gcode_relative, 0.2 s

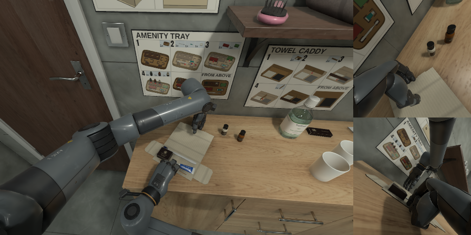R 426 60 810, 64 -31 -70, 63 -31 71, 0, tips 23 44 81, 24 49 124, 6 44 75, -13 40 67. L 610 -40 843, -38 11 -92, -83 39 39, 39, tips 17 -21 124, 26 -73 125, 6 -79 126, -15 -73 121. Base. Camera 130 7 1387, 70 7 -71, 10 -100 0

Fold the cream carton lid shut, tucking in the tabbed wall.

T1 M100 (index) 0.0 -1.7 0.1
T2 G91 G1 X-3.9 Y0.8 Z15.6 A0.4 B1.5 C0.4 S23.4
T2 M100 (middle) 0.0 2.0 0.0
